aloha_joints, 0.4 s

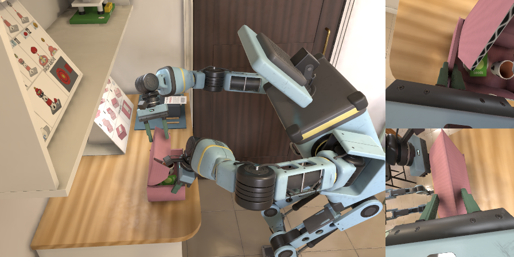R joints 127 10 -76 44 113 -93 -50, 643 -35 191, -18 50 -85, 98 2 -19, 52. L joints 138 27 -112 103 -107 67 -99, 589 110 62, 42 0 -91, 0 -100 0, 9. Torso joints 303. Base. Camera 572 924 915, -5 -81 -58, -100 6 0
[2.404, 0.476, -1.958, 1.801, -1.862, 1.161, -1.724, 0.08, 2.223, 0.173, -1.329, 0.768, 1.970, -1.629, -0.873, 0.47, 0.303, 0.000, 0.000, 0.000]

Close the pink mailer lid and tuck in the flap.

[2.404, 0.475, -1.957, 1.798, -1.859, 1.162, -1.725, 0.06, 2.224, 0.158, -1.331, 0.737, 1.963, -1.631, -0.891, 0.44, 0.302, 0.000, 0.000, 0.000]
